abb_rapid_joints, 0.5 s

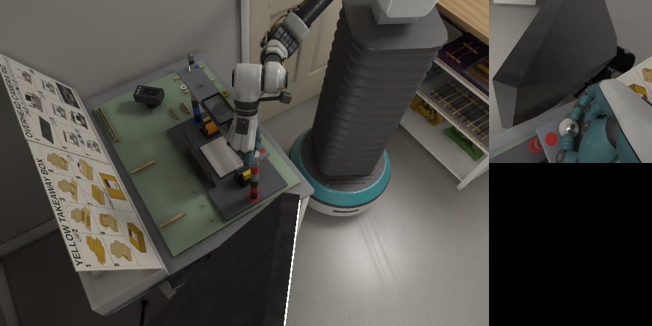R joints 33 46 83 43 -86 19, 524 -519 1084, -4 20 -98, 92 -36 -11, 10, tips 17 29 107, 18 63 108, 6 45 65, -10 42 57, -22 41 52. Torso joints 447. Base. Camera 1082 -558 1948, -53 1 -85, 3 100 -1
MoveAbsJ [33.2,46.2,82.9,42.9,-86.2,19.4], vmax, fine, tool0;
g_MoveTo 10.2;
Set_thumb [17.4,28.8,107.0];
Set_index [17.9,63.4,108.0];
Set_middle [6.3,44.6,64.7];
Set_ring [-10.4,42.1,57.4];
Set_little [-21.8,41.0,52.5];
Set_torso [446.5];
Set_base [0.0,0.0,0.0];

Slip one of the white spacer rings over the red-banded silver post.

g_MoveTo 14.0;
Set_thumb [16.8,25.3,107.6];
Set_index [17.6,66.4,108.1];
Set_middle [6.3,44.7,64.7];
Set_ring [-10.1,41.9,57.5];
Set_little [-21.1,40.2,53.1];
